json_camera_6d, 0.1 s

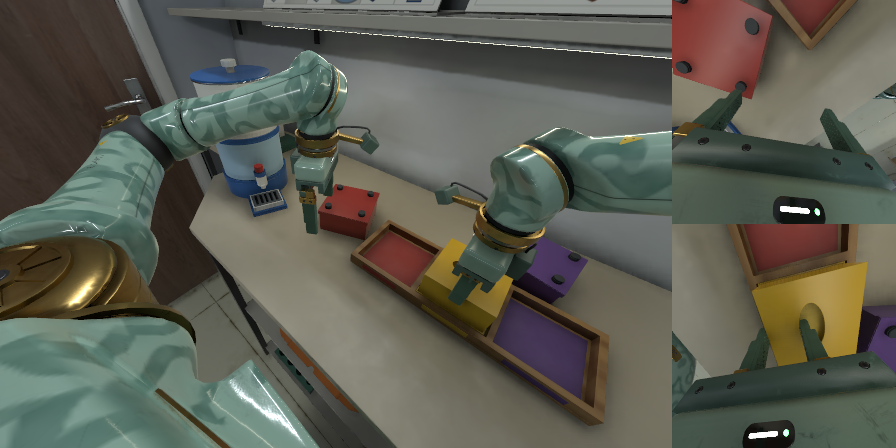R 208 100 388, 0 72 70, 67 -52 54, 42. L -30 -33 475, 0 74 67, -22 66 -72, 110. Base. Head 42 43. Camera 415, 0 -73 -68
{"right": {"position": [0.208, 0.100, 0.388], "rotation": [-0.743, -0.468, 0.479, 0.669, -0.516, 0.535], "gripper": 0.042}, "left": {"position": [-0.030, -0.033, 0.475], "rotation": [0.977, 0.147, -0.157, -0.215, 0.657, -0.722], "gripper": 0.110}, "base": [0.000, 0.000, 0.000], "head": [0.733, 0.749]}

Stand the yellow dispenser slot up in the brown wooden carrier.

{"right": {"position": [0.208, 0.101, 0.389], "rotation": [-0.744, -0.466, 0.479, 0.669, -0.515, 0.536], "gripper": 0.060}, "left": {"position": [-0.030, -0.033, 0.475], "rotation": [0.977, 0.147, -0.157, -0.215, 0.657, -0.722], "gripper": 0.110}, "base": [0.000, 0.000, 0.000], "head": [0.732, 0.749]}
